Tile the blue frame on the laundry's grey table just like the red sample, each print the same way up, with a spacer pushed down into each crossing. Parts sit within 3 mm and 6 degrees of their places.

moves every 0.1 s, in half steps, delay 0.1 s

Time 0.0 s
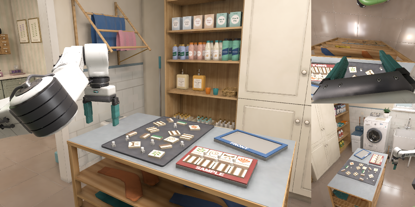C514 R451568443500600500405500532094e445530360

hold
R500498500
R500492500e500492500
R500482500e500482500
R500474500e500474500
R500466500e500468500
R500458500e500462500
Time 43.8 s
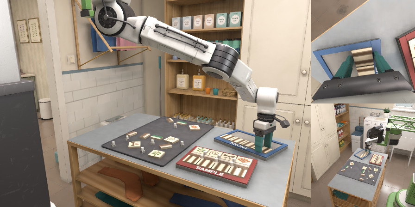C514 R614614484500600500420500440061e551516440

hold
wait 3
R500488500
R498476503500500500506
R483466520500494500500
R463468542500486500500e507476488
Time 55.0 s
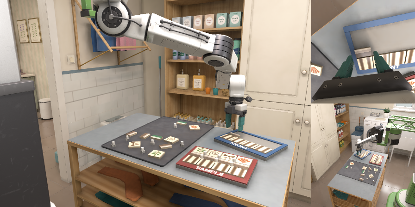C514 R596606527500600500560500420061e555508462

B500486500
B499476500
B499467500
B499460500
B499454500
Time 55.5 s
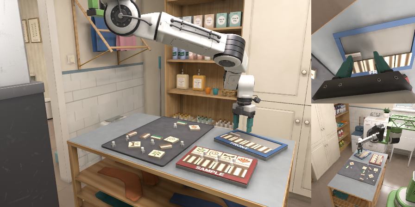C514 R608606518500600500560500420061e567508453

B499450500
B498448499
B498448499
B499450500
B499455500
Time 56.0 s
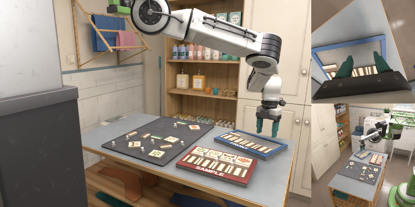C514 R631606502500600500560500420061e590508437

B499461500
B499468500
B499478499
B500488499
hold
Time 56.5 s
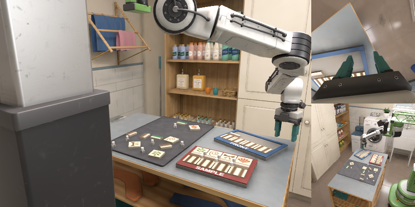C514 R643606493500600500560500420061e602508429

hold
hold
R474500498500498500506
R445500496500496500500
R418500493500494500500
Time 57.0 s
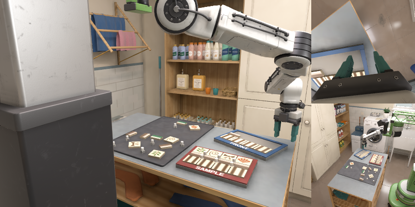C514 R638606493500600500561500421061e602508425

R398500489500490500500
R378502489500488500500e501494456
R368502489500488500500e499498462
R364502488502488501500e497506470
R364500488500488503500e494514478
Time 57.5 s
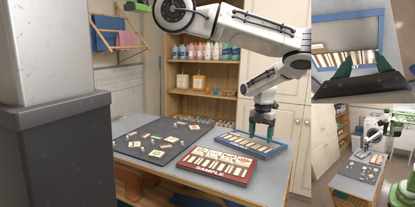C514 R606606490501600500569500428067e602507414

R364500488499488502500
R363502489499486502500
R363502489500486500500
R366500489500488500500
R364502488500488500500
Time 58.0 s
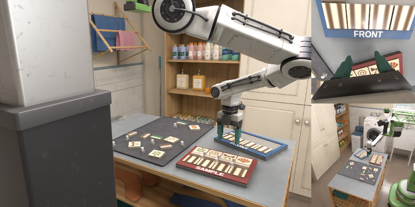C514 R570606488501600500577500436067e599514414

R364502488500488503500
R363502489500486503500
R366502489500486500500
R364500488500488500500e462564557
R364500488500488500500e453570559
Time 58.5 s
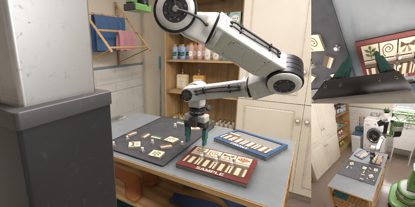C514 R534607485500600500584500446067e593528426

R368500489500488500500e446568565
R373502489500488500500e439564567
R387504490499488502500e438558559
R406508492499490502500e441548545
R436518495500494500500
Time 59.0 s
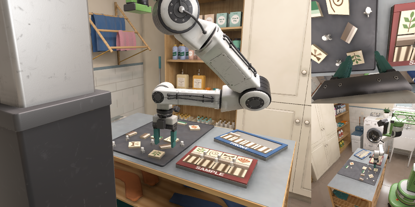C514 R503608483500600500589500455067e578544442

R461526496
R481518498
hold
hold
hold
hold
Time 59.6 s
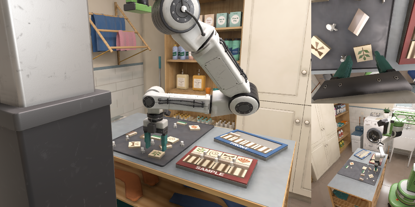C514 R498611483500600500590500456067e573548444

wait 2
R503516500
R503530500
R501530498
R498520499
R500510500
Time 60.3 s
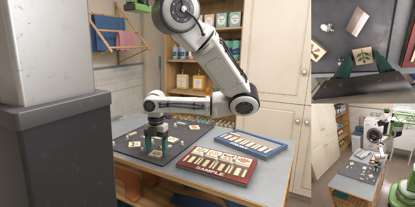C514 R498616483500600500590500456067e573548444

hold
hold
R501500498500500500483
hold
hold
hold
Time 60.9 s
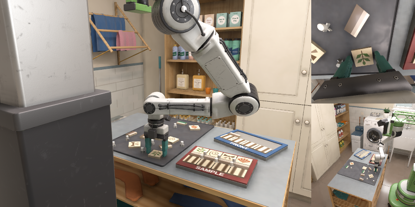C514 R498617483500600500590500456059e573548444

hold
hold
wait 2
R500480500
R502460501500502500500e504498498
R511452506500516500500
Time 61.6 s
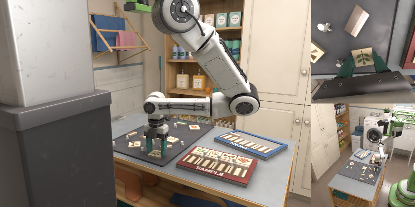C514 R498615483500600500590500456055e574547443

R523456512500536500500
R546468522500556500500
R566482532500570500500e505508441
R578492539500576500500e498514436
R583498540500578500500e491516443
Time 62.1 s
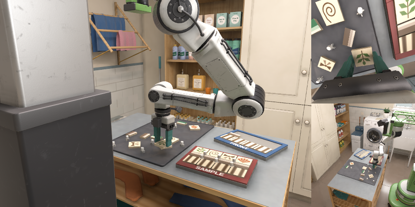C514 R510606488500600500562500421055e575549431

R584500541500578500500e486518452
R584500541500580500500e479520462
R583500540500580500500e472524471
R583498540500580497500e467526480
R583498540500578497500
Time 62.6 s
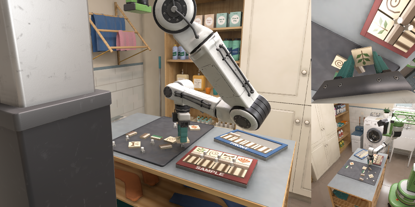C514 R532606499499600500493500400055e569555422

R583500540501578498500
R583500540501578498500
R583498540501580498500
R582498541500580500500
R582500541500578500500
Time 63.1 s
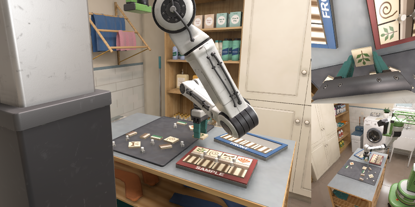C514 R554606509500600500428500431055e561560426

R582500541501578498500
R583498543501580498500
R583498543501580498500e515484544
R583498543501578498500e524478545
R583496543501578498500e522476547
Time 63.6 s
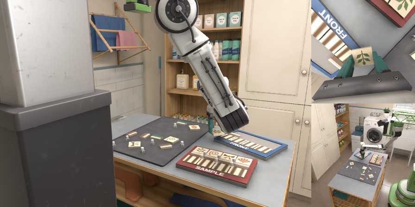C514 R576607519499600499400499497055e562558437

R583496543501578498500e523472550
R582498541502578497500e523468552
R579498542502574497500
R570500537501566498500
R557504531501554498500
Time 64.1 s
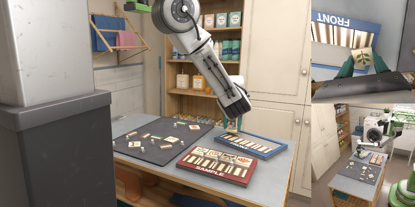C514 R598607529500600499422500563055e568549451

R540514523501536498500
R525520516501520498500
R513514510
hold
R502498501501500498500
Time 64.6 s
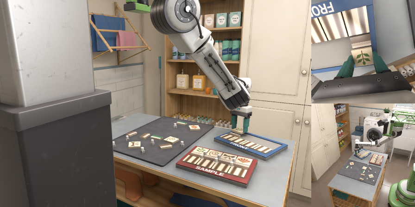C514 R606611533500600500440500580055e569546456

R500498500
hold
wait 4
R500500500
R500504500
R500506500
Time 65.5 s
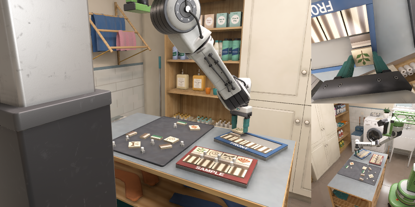C514 R606611533500600500440500580055e569546456

R500508500
R498508499
R500508500
R499508502
R499506504
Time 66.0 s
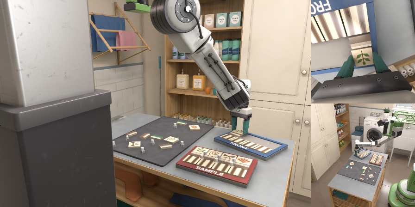C514 R606613533500600500440500580055e568546457

R500506503500500500510
R500502500500500500506
hold
hold
hold
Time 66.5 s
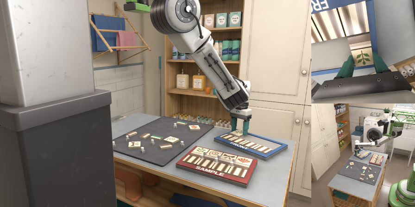C514 R606614534500600500440500580060e568546457

hold
hold
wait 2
R500488500
R496476499500498500506
R475466496500484500500
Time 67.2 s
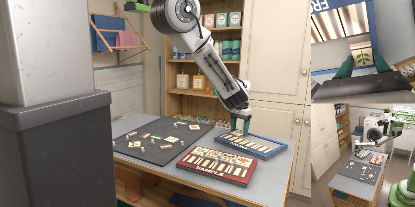C514 R605613534500600500440500580061e568546457

R446468492500464500500
R412478487500446500500
R386490482499434502500
R371498478499426502500e466538459
R366500479499422502500e468534463
